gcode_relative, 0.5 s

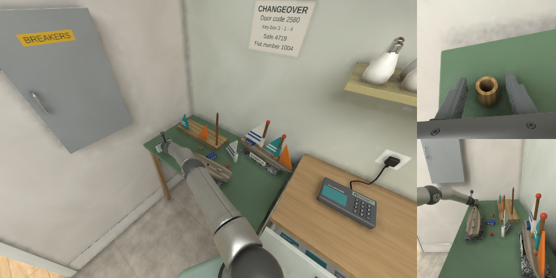R 919 190 824, 82 34 -47, 38 -92 0, 48. Head -19 41. Camera 12 123 1606, 71 -24 -66, -32 -95 0

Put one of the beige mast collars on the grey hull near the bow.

G91 G1 X-0.2 Y-0.2 Z-1.7 A0.0 B0.0 C0.0 S8.0
